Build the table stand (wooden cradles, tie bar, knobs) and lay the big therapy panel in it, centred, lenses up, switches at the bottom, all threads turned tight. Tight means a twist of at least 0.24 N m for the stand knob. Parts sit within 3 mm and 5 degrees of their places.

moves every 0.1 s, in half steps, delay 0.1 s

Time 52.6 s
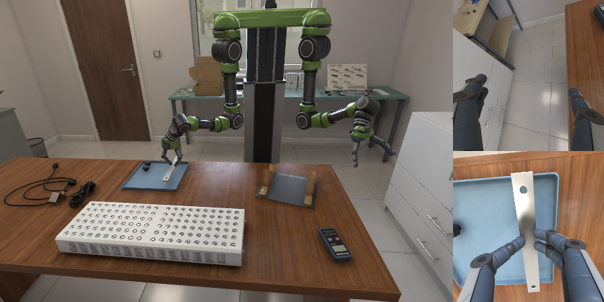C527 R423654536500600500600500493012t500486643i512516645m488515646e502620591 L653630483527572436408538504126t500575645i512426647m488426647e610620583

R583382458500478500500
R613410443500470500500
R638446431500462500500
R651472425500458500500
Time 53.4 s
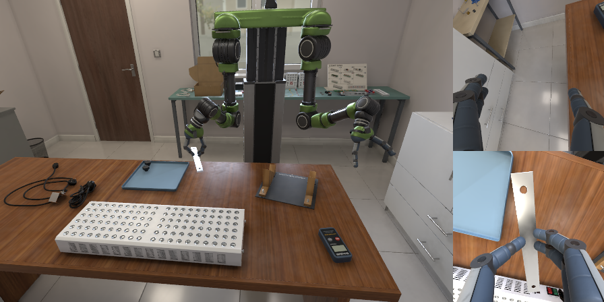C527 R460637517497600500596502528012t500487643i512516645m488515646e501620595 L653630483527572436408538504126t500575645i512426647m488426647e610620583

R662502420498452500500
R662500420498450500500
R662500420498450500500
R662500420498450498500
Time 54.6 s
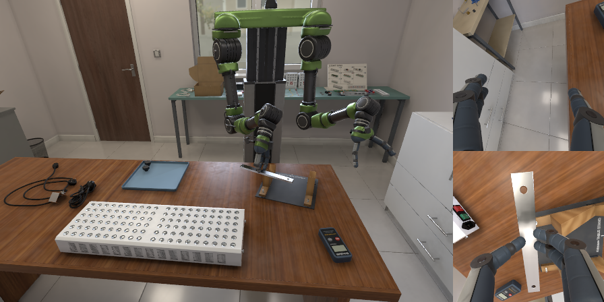C527 R537638477497600496546505589012t500487643i512516645m488515646e510617565 L653630483527572436408538504126t500575645i512426647m488426647e610620583

R596586454498480498500
R564606468498486498500
R532606485
R513588494
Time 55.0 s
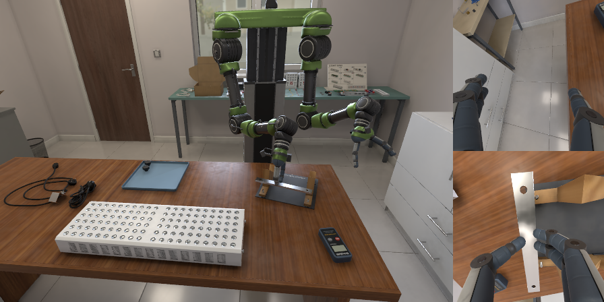C527 R550653471497600495538506592012t500487643i512516645m488515646e514616561 L653630483527572436408538504126t500575645i512426647m488426647e610620583

R502558500
hold
R498510502
hold
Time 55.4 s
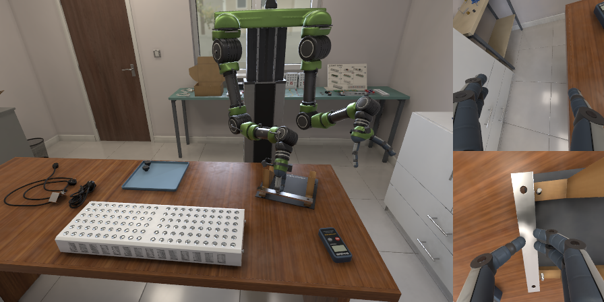C527 R551660471497600495537506593012t500487643i512516645m488515646e513616562 L653630483527572436408538504126t500575645i512426647m488426647e610620583

hold
hold
R504500512503500495500
R507502521509500493500
R510502529513500490500
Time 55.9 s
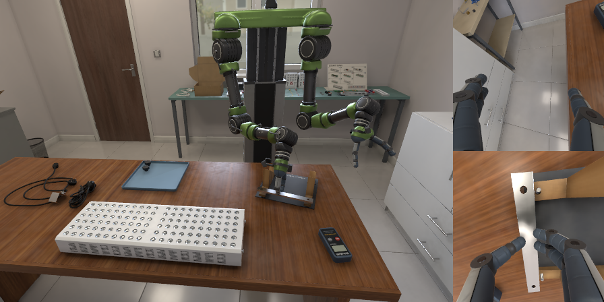C527 R551660471498600496537505593012t500487643i512516645m488515646e513616562 L653630483527572436408538504126t500575645i512426647m488426647e610620583

R510502529514500488500
R507504521
R502508512
R499510506
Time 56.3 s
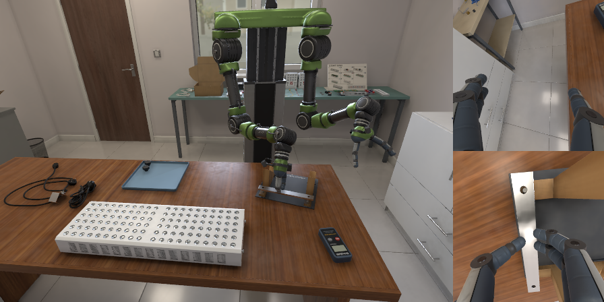C527 R553661475504600503537496593012t500487643i512516645m488515646e512616563 L653630483527572436408538504126t500575645i512426647m488426647e610620583

R498512502
R500512502
R500514502
R498516502
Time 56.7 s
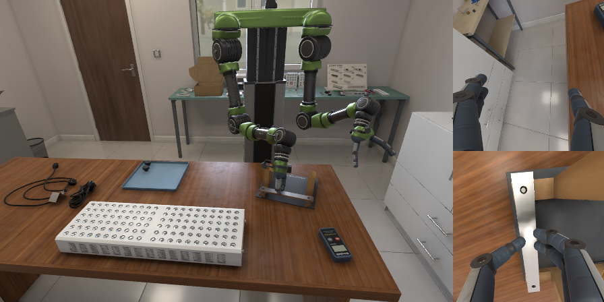C527 R553664475504600503537496593012t500487643i512516645m488515646e512616563 L653630483527572436408538504126t500575645i512426647m488426647e610620583

R498518502
hold
hold
hold
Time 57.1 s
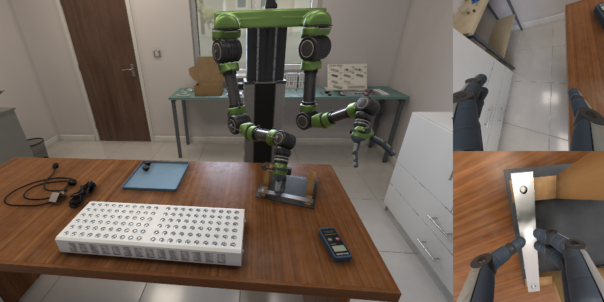C527 R553666476504600503537496593012t500487643i512516645m488515646e512617564 L653630483527572436408538504126t500575645i512426647m488426647e610620583

R498500502t500525486i500480491
Rt500516492i500487495m500485493
Rt500498499i500502499m500501498
Rt500485502i500512501m500513500
Rt500482503i500515502m500515501
Rt500481503
Rt500492501i500505501m500506501
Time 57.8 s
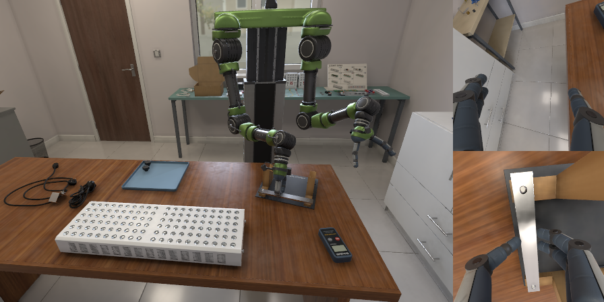C527 R553666476504600503537496593032t500476645i512524646m488524646e512617564 L653630483527572436408538504126t500575645i512426647m488426647e610620583

Rt500499500
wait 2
R498496500
R498476500
R498448500
